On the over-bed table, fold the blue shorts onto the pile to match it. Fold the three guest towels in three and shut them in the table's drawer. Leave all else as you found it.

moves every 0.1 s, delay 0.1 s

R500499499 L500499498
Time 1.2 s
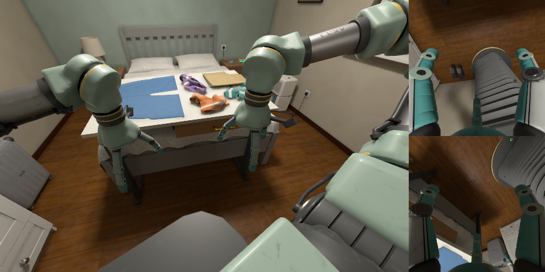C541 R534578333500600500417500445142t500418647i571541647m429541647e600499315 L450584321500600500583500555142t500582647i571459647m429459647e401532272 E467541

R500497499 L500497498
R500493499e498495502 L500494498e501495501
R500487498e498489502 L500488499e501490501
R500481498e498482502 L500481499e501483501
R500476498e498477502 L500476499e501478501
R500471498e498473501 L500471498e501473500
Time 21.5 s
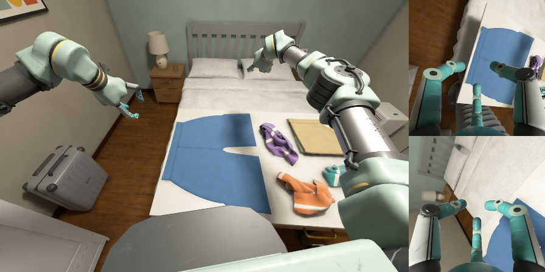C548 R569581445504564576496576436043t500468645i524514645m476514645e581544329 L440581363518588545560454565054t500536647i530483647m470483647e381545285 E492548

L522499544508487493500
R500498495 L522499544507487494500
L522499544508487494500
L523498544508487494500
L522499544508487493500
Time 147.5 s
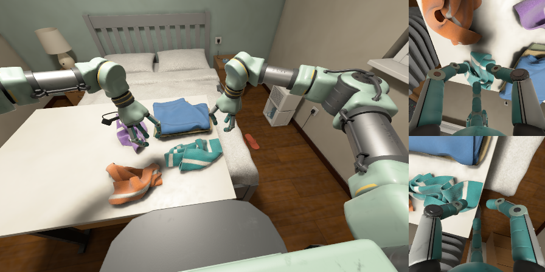C548 R522607366488599504598513487041t500471646i525515646m475515646e590547327 L453604342528595487431530566039t500528647i523486646m476486646e393534295 E492548

R493514499494506495500 L515512495493482489500
R493514500494505495500 L515512495493482490500
R493513499494506496500 L515512496493483489500
R493514499494505496500 L515511496493483489500
R493514499494505496500 L516512496494483489500
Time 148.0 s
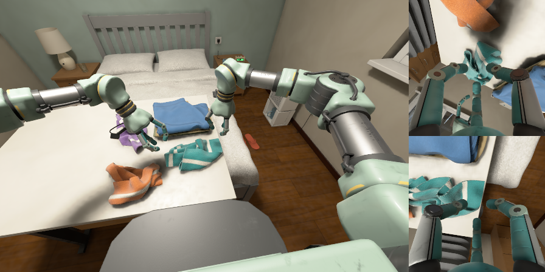C548 R519614366495600495598504478041t500471646i525515646m475515646e581549330 L460609341547587487423548542039t500528647i523486646m476486646e389544294 E492548

R493514500493505495500 L516512495494482490500e493521493
R493514500493506495500 L516512495494482490500e495521495
R493514499494506495500 L515511495493482489500e494521493
R494515499494506496500 L515512495493483489500
R495511499495504497500 L513508496494486491500
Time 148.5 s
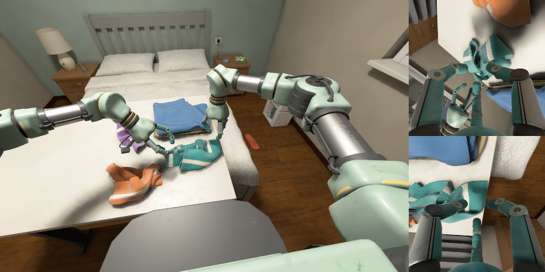C548 R516621366501599485595494470041t500471646i525515646m475515646e571552332 L467614340563578493424563516039t500528647i523486646m476486646e386553291 E492548

R496508499496503497500 L511506497496489493500
L507504497
L503501498
hold
hold
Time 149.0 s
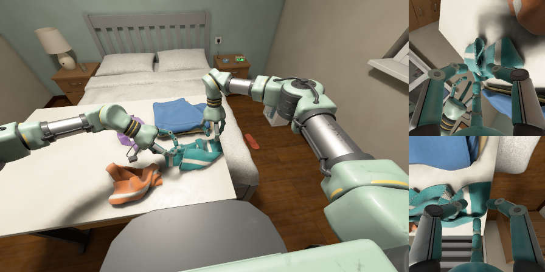C548 R514624366504598479594489466041t500471646i525515646m475515646e565554332 L471617339571571499429571501039t500528647i523486646m476486646e384559288 E492548

hold
R501499499
R502499500 L502499500
hold
R502499499
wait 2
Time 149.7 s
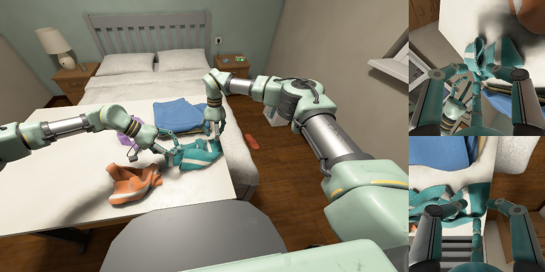C548 R515624366504598479594489467041t500471646i525515646m475515646e565554332 L471617340571571499429571501039t500528647i523486646m476486646e384559288 E492548

hold
R500502499 L503501499
R500505499 L505503499
R500509499 L508507499
R500511499500501501500 L511509500
R499512499 L513510500
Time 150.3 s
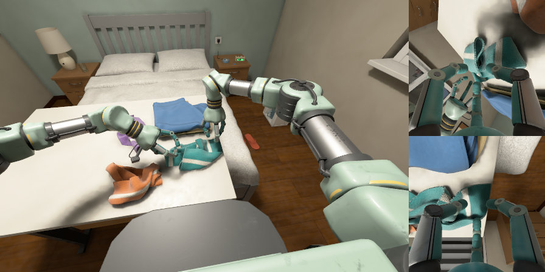C548 R515627366504598479594489466041t500471646i525515646m475515646e565555332 L473619340571571499429571501039t500528647i523486646m476486646e385560289 E492548

R499512500 L514509501
R500511499 L513506500
R500510499501500500500 L513504500
R501509499 L514501501
R501508499 L515500501
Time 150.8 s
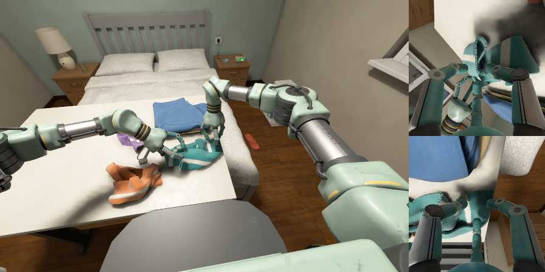C548 R514632366503598479593490466041t500471646i525515646m475515646e564559332 L479623340571571499429571501039t500528647i523486646m476486646e389562292 E492548

R501507499 L516499501
R501507498 L515499501
R500506498 L516499501
R501505498 L516499501
R501503499 L514499500
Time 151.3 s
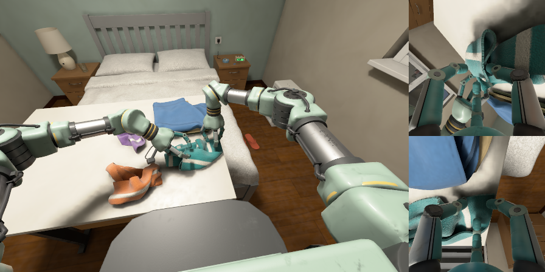C548 R514636366503598480593490466041t500471646i525515646m475515646e563561332 L485623341571571499429571501039t500528647i523486646m476486646e393563295 E492548

R501502499 L511499500
R501502499t500499501
Ri501499501 L503499500
hold
Rt500498501
hold
Rt500503500i497497500m503498500 Lt500496500i497502500m502502500
R500502499t500504500i496497500 Lt500495500m503502500
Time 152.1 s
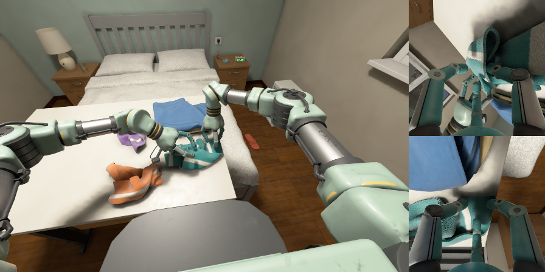C548 R514636367503598480593490466041t500472646i524515647m475515646e563562332 L488623342571571499429571501039t500528647i523486646m476486646e395563298 E492548

R499502499t500504500i496497500m504498500 L500499500t500495500i497502500
R498502499t500504500i497497500m504498500 L499499500t500495500i497502500m503502500
R498502499t500504500i497497500m504498500 L499499500t500495500i497502500m503502500
R498502499i497497500m504498500 L499499500t500495500i497502500m503502500
R498502499t500503501m504498501 L499499501t500495500i496502500m503502500
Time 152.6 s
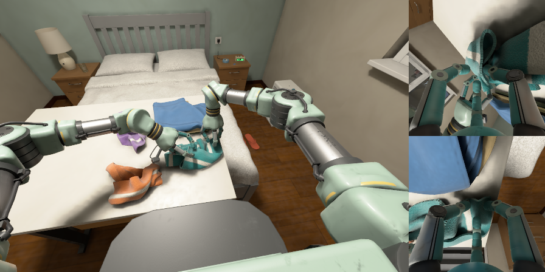C548 R513636367503598480593490465028t500479646i518512646m480512646e562562332 L488623342571571499429571501028t500521647i519489646m480489646e395563298 E492548

R498502499t500503501i498497501m504498500 Lt500495500i496502500m503502500
R498502499t500503501i498497501m504497500 L499500501t500495500i496502500m503502500
R499502499t500504501i498497501m505497500 Lt500495500i496502500m504502500
R499502499t500504501i497497501m504497500 L499500500t500495500i496503500
R499502499t500504500i497497500m505497499 L500499500t500495500i496503500m504502500
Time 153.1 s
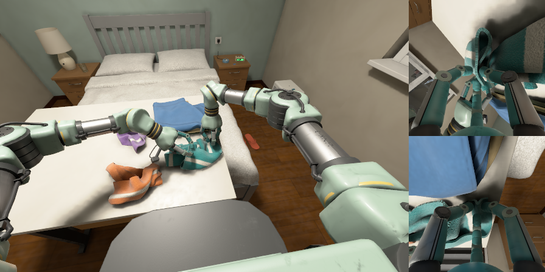C548 R512636368503598480593490466016t500485646i514509646m485508647e560562332 L487624343571571499429571501016t500513647i514491646m484491646e395563298 E492548

R498502499t500504500i496497500m505497499 L499499501t500495500i496503500m504502500
R498502500t500504500i496496500m505497500 Lt500495500i496502500
R498502500t500504500 L499500500t500494500i495503500m504502500
Rt500504500i500498500m506496499 L500500500t500493499i495504499m504503500
Rt500505500m503498498 Lt500497499i494505499m505503500
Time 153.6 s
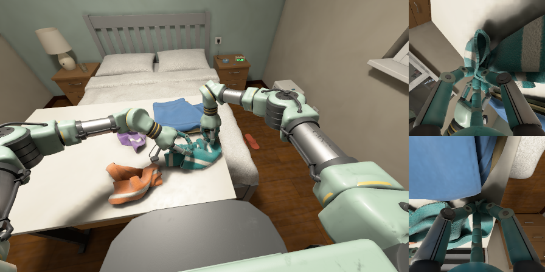C548 R511636368503598480593490465008t500491647i510508647m488507648e558562332 L487624344571571499429571501007t500508648i511493648m488493647e395564298 E492548

R500503498t500505500 Lt500497498i497503498m506504499
Rt500506497i491492495m512493494 Lm507505499
R501503498t500516490i478484485m525485484 Lm507505499
Rt500525482i468477473m535479471 Lt500491496i491506495m509505495
Rt500527480i466477469m536480468 Lt500479488i478514485m522513483
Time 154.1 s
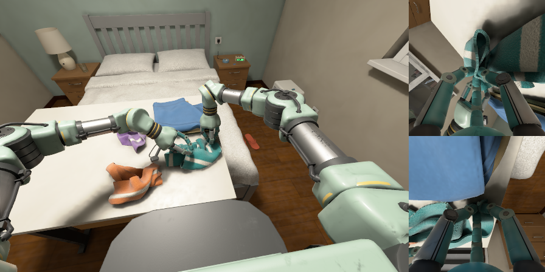C548 R510636369503598480593490465004t500494647i509509647m491505647e558562332 L487624344571571499429571501005t500509649i510493648m491495649e396564298 E492548

Lt500470480i467520472m532519470
Rt500526481m533484470 Lt500468477i464522467m535521466
Ri467477470 Lm533521468
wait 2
R501498498500502500500 L500496499502501500500
R501492497501505501500 L499491499504503501500
R502482497501510502500 L497485499508506502500
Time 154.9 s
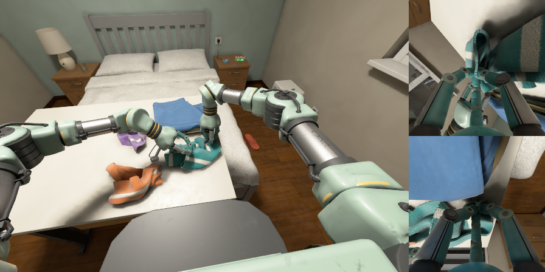C548 R510636368503598480593490465001t500494646i508509646m493502646e558562332 L487624344571571499429571501001t500507648i508494647m494495647e395564298 E492548

R503472496502514503500 L496479498512509504500
R503464495502516504500 L495476497514511504500
R503463494502517504500 L495474497515511505500i466522468
R503463494502517504500 L494474498515511504500
R503465495502518504500 L493474498515512504500
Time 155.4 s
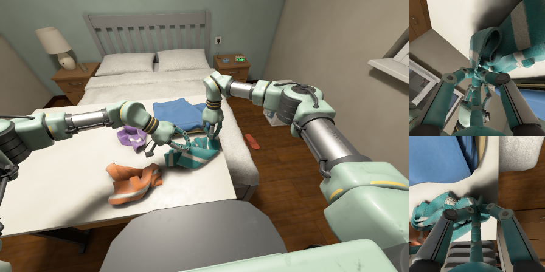C548 R511625367495598482585495448000t500494646i508508646m494502646e567557332 L485616343567574502427565522001t500508648i508494647m494495647e393557297 E492548

R503465495502518504500 L492474498515512504500
R502465495502518504500 L491474498515512504500
R502466493502517504500 L491473498515511504500
R502467492502517504500 L489474498515511505500
R501468492502517504500 L488474497514512505500
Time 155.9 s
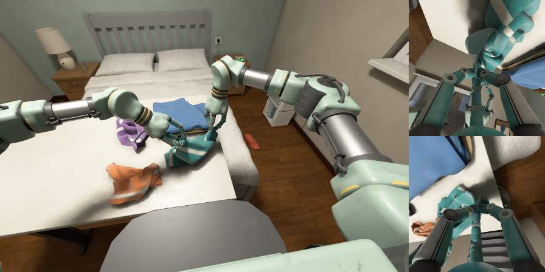C548 R511611365485598488568502427000t500494646i508508646m494502646e578551331 L481605343564577508430553548001t500508648i507493647m494495647e389548294 E492548

R501469491501517504500 L487474497514512505500
R501469491501517504500 L486474497515512504500
R501469491501517504500 L486474497515511504500
R500469491502517504500 L485473497515511504500
R500470490502517504500 L485473497515512504500
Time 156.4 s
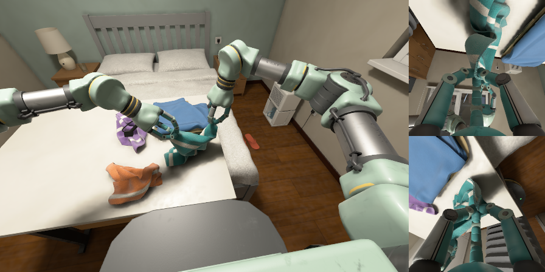C548 R511597362477597496547507412000t500494646i509508646m494502646e585548329 L475594343560578515437535570001t500508648i507493647m493496647e385541289 E492548

R500469491502517504500 L485472498515512504500
R501469491502517504500 L486472498515512504500
R501468491502517504500 L486472498514511504500
R501468491502517504500 L487471498514511504500
R500468492502517504500 L488470499515511504500
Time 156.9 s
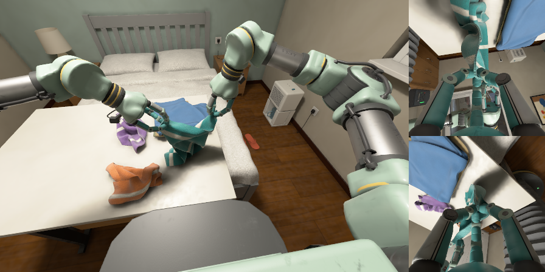C548 R511584359472596506522512403000t500494646i509508647m494502646e590544327 L468583343559578522449514585001t500508648i506493647m493496647e380535283 E492548

R500467493502518504500e502492499 L489469499515512504500e494487489
R500466494501516504500 L490469499514511504500e495487490
R501465494501514503500 L491468500512509504500e497486492
R501464495501511503500 L492467501510507503500e499487494
R501463495502510502500 L492465501509507503500
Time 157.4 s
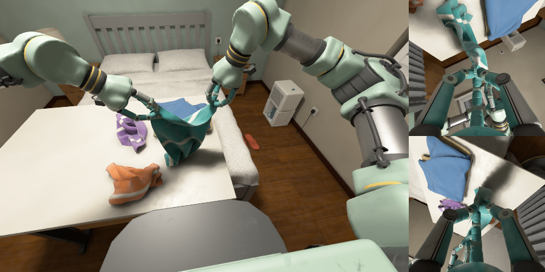C548 R511570357469594516496515401000t500494646i509508647m494502646e592539326 L463570343558576529464492593001t500508648i506493647m493496647e377530278 E492548

R501463495501509502500 L492463501508507502500
R501462495501510502500 L492462501508506502500
R501461495501510502500 L493462501508506502500
R501461496501510502500 L493461502508506502500
R501461496501509502500 L494460502508506503500
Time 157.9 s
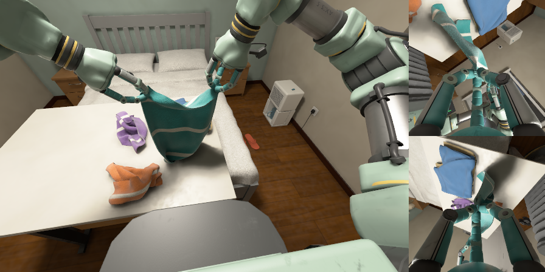C548 R512554356468592522481517403000t500494646i509507647m494502646e591529324 L459554344558574533474479594001t500508648i505493646m493497647e377524275 E492548

R501461496501509502500 L495459502508506502500
R501465496501508502500 L496463502508506502500
R501471497501507502500 L497470501506505502500
R501481498 L499480500504503501500i469523469
R501490499501502501500
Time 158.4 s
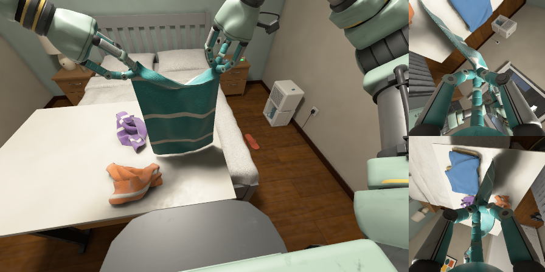C548 R512539355469591527468517407000t500494646i509507647m494502646e589519322 L457538345559572536483467593000t500508648i505492646m493496647e378518274 E492548

hold
hold
hold
hold
hold
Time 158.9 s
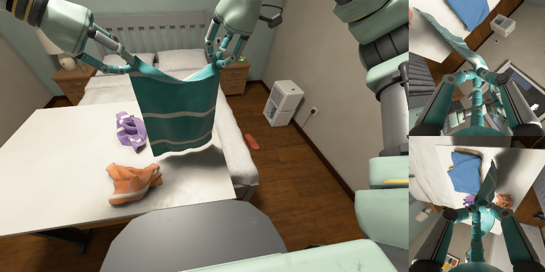C548 R512536355469591529466517408000t500494646i509507647m494502646e589518322 L457536346559572536484466593000t500508648i504492646m493497647e378518274 E492548

R500496499 L501496499
R500490499e497493501 L501490499e502489502
R500482499e497484501 L501481499e502481502
R501473498e498476501 L501472499e502473502
R501467498e497471500 L501467498e503471503
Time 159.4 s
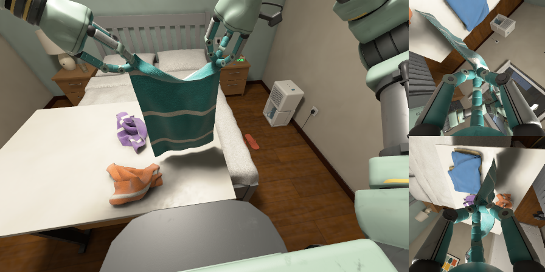C548 R512536355469591528466517408000t500494646i509507647m494502646e589517322 L457535346559572536484466593000t500508648i504492646m493497647e379517273 E492548

R501468498e497472500 L501468498e503473503
R501472499e498475501 L500473498e502476503
R501476499e499477501 L500476499e501477503
R501476499e499477502 L500476499e501476503
R501473499e498475501 L501473499e502474503
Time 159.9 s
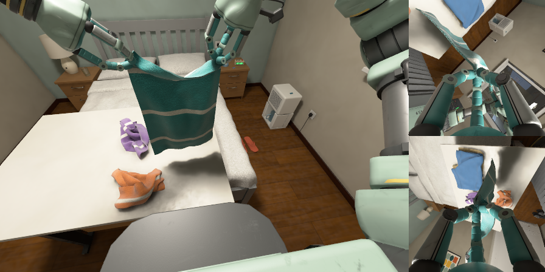C548 R512534355469591529466517408000t500494646i509507647m494502646e588516322 L457534346559572536484466593000t500508648i504492646m493497647e379516274 E492548

R501473498e498475501 L501473498e502475503
R501474498e498476501 L501474498i475522473e502476503
R501476498e498477501 L501476498i477521475e501477503
R501476499e498478502 L501476499e501477503
R501478499e499479502 L501477499e501477503
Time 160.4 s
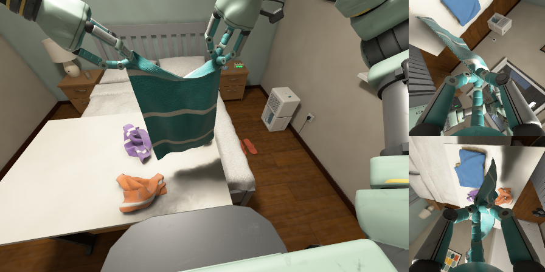C548 R512534355469591529466517408000t500494646i509507647m494502646e588516321 L457534346559572536484466593000t500507648i498493643m492498647e379516273 E492548

R501482499e500482503 L501482499e500480503
hold
hold
hold
hold
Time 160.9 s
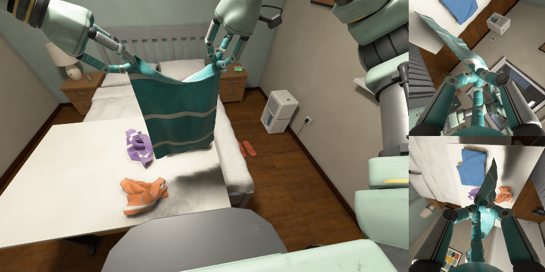C548 R512537355469591529466518408000t500494646i509507647m494502646e589518322 L457537346559572537484466593000t500507648i498493643m492498647e378517273 E492548

hold
hold
hold
hold
hold
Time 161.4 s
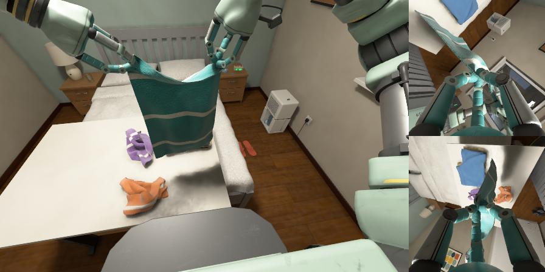C548 R512537355469591529466517408000t500494646i510507647m494502646e589518322 L457536346559572536484466593000t500507648i498493643m492498647e378517273 E492548

hold
hold
hold
L501498498
hold
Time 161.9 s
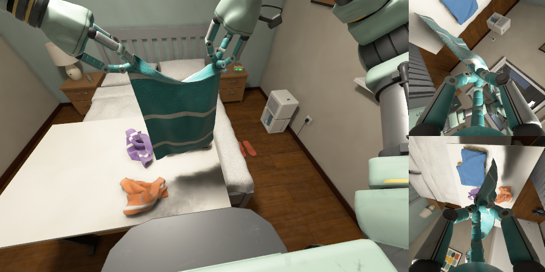C548 R512537355469591529466517408000t500494646i510507647m494502646e589518322 L457536346559572536484466593000t500507648i498493643m492498647e379517273 E492548

hold
hold
hold
B500502500
B499506500
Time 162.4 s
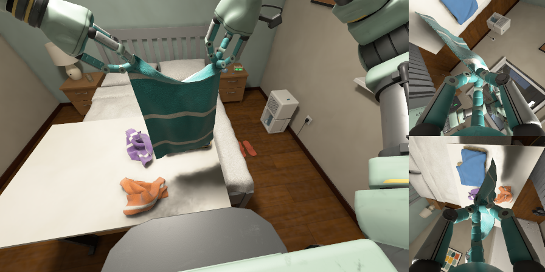C548 R512537355469591529466517408000t500494646i510507647m494502646e589518322 L457536346559572537484466593000t500507648i498493643m492498647e378517273 E492548

B498512500
B498518500
B497523501
B496529501
B496534501
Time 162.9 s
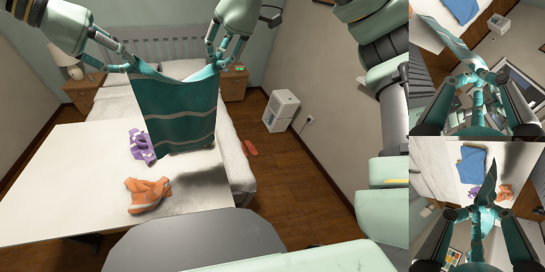C548 R512537354468591529466517408000t500494646i510507647m494502646e588518322 L456536345559572537484466593000t500507648i498493643m492498647e377517273 E492548

B496539500
B495543501
B493548501
B493552501
B493556501
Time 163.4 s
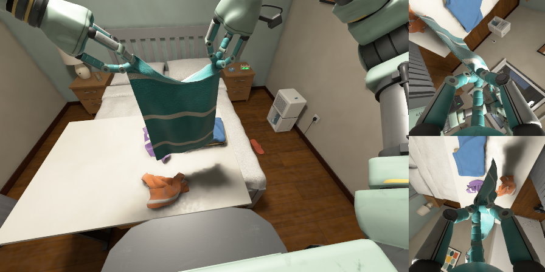C548 R512537355469591528466517408000t500494646i510507647m494502646e588518321 L457536346559572536484466593000t500507648i498493643m492498647e378517273 E492548

B493559501
B492562501
B491565501
B491568501
B491569501
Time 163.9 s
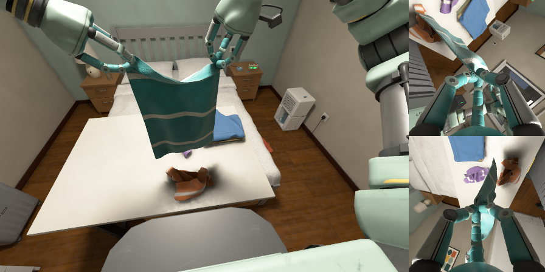C548 R512537355469591529466517408000t500494646i509507647m494502646e589518322 L457536346559572536484466593000t500507648i498493643m492498647e378517273 E492548

B491570502
B491571502
B491572502
B491572501
B491571501
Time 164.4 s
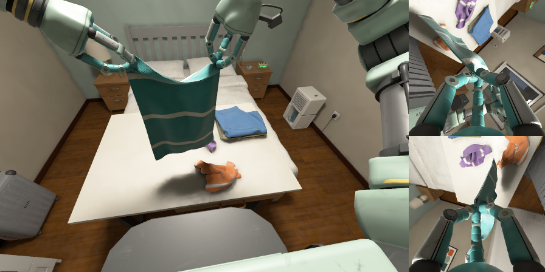C548 R512536355469591529466517408000t500494646i509507647m494502646e589518322 L457536346559572537484466593000t500507648i498493643m492498647e378517273 E492548

B491570501
B491569501
B491567501
B492565501
B492562502
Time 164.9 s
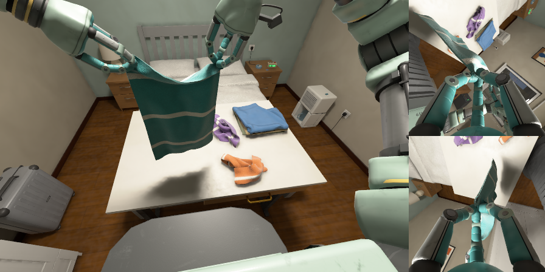C548 R512536355469591529466517408000t500494646i509507647m494502646e589518322 L457536346559572536484466593000t500507648i498493643m492498647e379517273 E492548

B493559501
B493555501
B493551501
B494547501
B495543501
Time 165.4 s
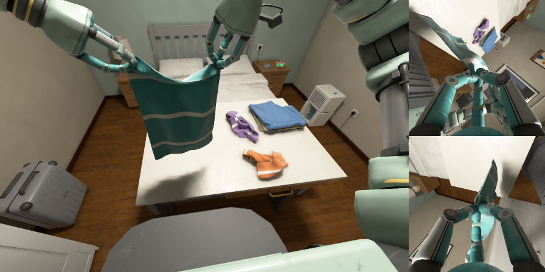C548 R512536355469591529466518408000t500494646i509507647m494502646e590518322 L457536346559572536484466593000t500507648i498493643m492498647e379517273 E492548

B495539501
B495533501
B496528500
B497522500
B498517500
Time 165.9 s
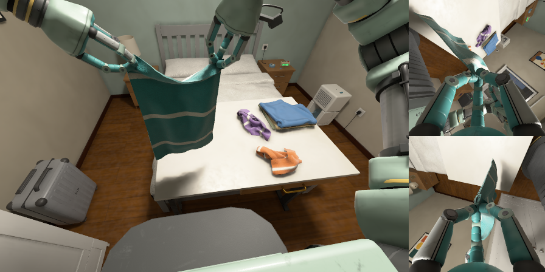C548 R512536355469591529466518408000t500494646i509507647m494502646e590518322 L457536346559572537484466593000t500507648i498493643m492498647e380517274 E492548

B499511500
B500506500
hold
hold
hold
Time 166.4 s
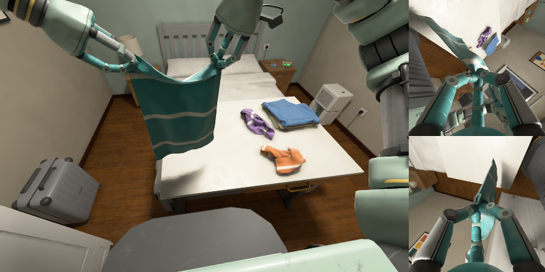C548 R512536355469591529466517408000t500494646i509507647m494502646e590518322 L457536346559572536484466593000t500507648i498493643m492498647e379517274 E492548

hold
hold
hold
hold
hold
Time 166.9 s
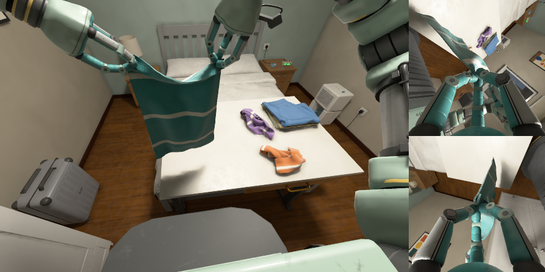C548 R512536355469591529466517408000t500494646i509507647m494502646e589518322 L457536346559572537484466593000t500507648i498493643m492498647e378517273 E492548

hold
hold
hold
R501500503501500500500 L500500503501500500500
R500501510503500500500 L499501510503500501500
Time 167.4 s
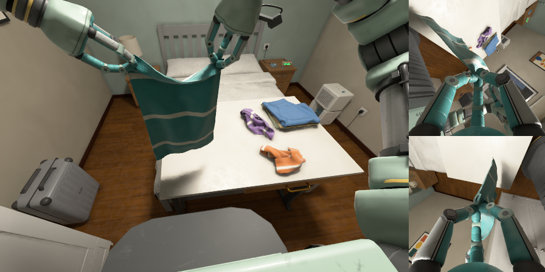C548 R512536355469591529466517408000t500494646i509507647m494502646e589518322 L457536346559572536484466593000t500507648i498493643m492498647e378517273 E492548

R500503519504500501500 L497503519504500502500
R499504525506500501500 L496504526505500502500
R500506529506500501500 L496505529506499502500
R499505530507501501500 L496506530507499502500
R499505530507501501500 L496505529507499502500
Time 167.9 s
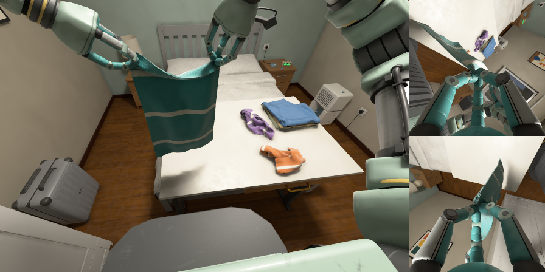C548 R511538363468589534466523409000t500494646i509507647m494502646e588520323 L455538354558571540485461591000t500507648i498493643m492498647e381518277 E492548

R499505529507501501500 L496505529507499502500
R500505529507500501500 L496505529507500502500
R500505529507500501500 L496505530507500503500
R500505530507500501500 L496506530507499502500
R499506530507500501500 L496505530507499502500
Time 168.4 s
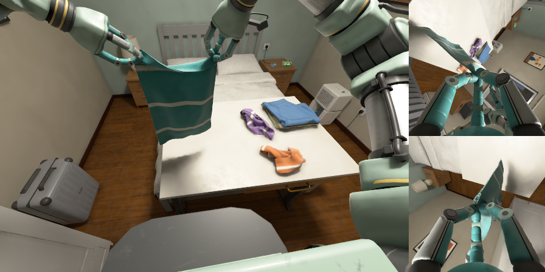C548 R511541377467584542465531411000t500494646i509507647m494502646e586524325 L453541368555568548486451586000t500507648i498493643m492498647e384521283 E492548

R499506530507500501500 L496506530507499502500
R498506529507500501500 L496505530506499503500
R499504529507501501500 L496505529507499503500
R500505529507501502500 L496505529507499502500
R500505529507501502500 L496505529507500502500
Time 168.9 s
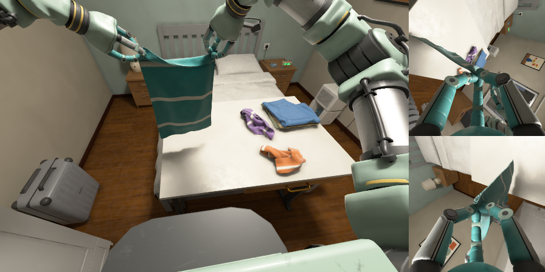C548 R510544391466579550465539415000t500494646i509507647m494502646e583528327 L451544382552566554487443581000t500507647i498493643m492498647e389523289 E492548

R499505529507500501500 L496505529506500502500
R499505530507500501500 L496505529507499502500
R499505530507500501500 L496505529507499502500
R499505529507501501500 L495506529507499502500
R499505528507501501500 L496505528507500502500
